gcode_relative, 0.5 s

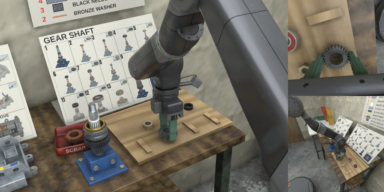R 668 -130 38, 0 0 -100, -98 19 0, 53. Camera 4 316 614, 76 -42 -50, -52 -85 -6

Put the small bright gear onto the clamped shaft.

G91 G1 X0.6 Y14.7 Z61.6 A0.0 B0.0 C0.0 S43.4
